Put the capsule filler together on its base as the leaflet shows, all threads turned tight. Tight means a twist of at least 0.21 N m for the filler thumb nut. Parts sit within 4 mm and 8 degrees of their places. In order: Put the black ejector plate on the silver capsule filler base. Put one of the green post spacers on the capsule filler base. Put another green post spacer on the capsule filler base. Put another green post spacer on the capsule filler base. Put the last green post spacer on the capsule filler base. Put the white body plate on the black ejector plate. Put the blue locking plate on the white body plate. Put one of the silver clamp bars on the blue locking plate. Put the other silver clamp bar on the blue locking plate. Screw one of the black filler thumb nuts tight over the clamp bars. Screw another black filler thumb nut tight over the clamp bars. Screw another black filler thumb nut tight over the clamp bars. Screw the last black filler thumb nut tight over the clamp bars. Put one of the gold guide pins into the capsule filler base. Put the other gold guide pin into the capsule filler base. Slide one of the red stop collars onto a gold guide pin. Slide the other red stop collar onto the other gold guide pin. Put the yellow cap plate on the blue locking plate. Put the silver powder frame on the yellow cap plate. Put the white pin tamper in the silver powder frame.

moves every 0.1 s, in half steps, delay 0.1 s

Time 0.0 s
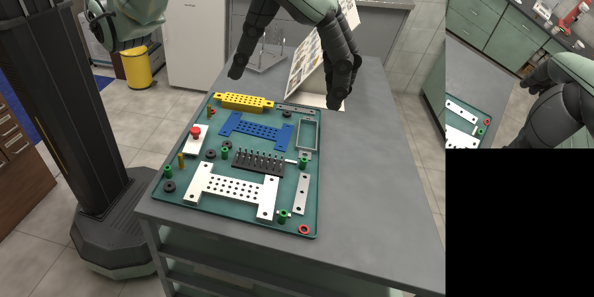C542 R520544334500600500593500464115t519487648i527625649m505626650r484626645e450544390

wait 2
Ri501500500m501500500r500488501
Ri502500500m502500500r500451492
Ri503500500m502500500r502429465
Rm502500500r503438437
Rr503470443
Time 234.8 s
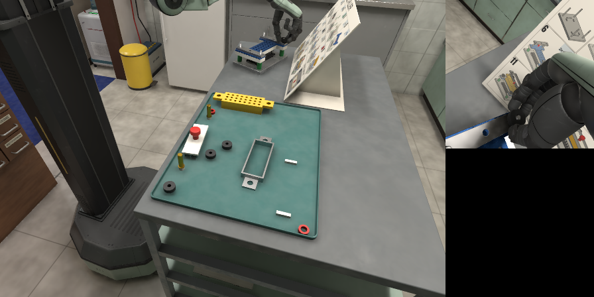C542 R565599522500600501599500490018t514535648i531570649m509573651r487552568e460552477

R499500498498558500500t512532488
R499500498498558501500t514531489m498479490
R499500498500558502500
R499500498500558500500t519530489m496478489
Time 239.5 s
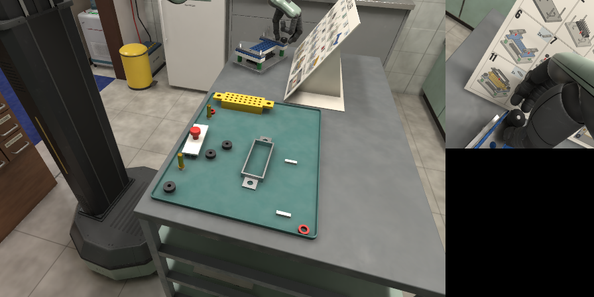C542 R565599522500600500593500463034t519529649i531582650m508582650r487549580e463546483

R500500498502436500500
R500500498502436500500
R500500498502442499500
R500500500502464499500
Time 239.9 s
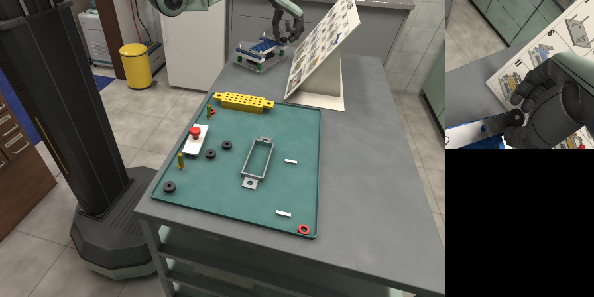C542 R565599522499600499599501511033t519530649i531582650m508582650r487549580e460552475

hold
hold
R500500500
Rt500502500i500498500m500499500
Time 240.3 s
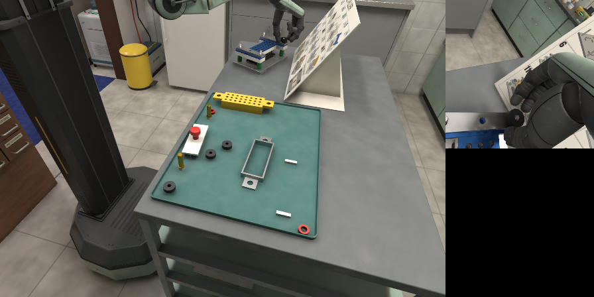C542 R565599522500600499596500527033t519530649i531582650m508582650r487549580e460553472

Rt500505500i500495500m500495500
Ri500495500
Rt500505500i500494500m500495500
Rt500499500i500494500m500495500
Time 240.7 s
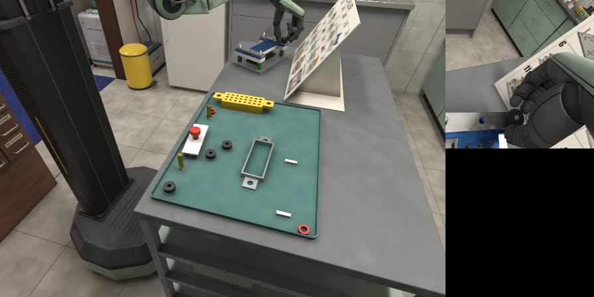C542 R565599522500600500596500527027t519533649i531578650m508579650r487549580e460553472

R500502500i500494500m500495500
Ri500494500m500495500
Ri500499500m500495500
Rm500495500
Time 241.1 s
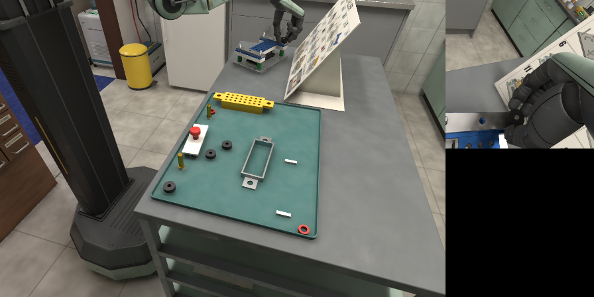C542 R565599522500600500596500527022t519532649i531573651m508573650r487549580e460553472

R498500500t500503500i499496499m499500500
Rt501515496i498490497m499495497r500500498
Rt503527492i497484495m499489494r500500496
Rt504535487i497481493m499484492
Rr500500496
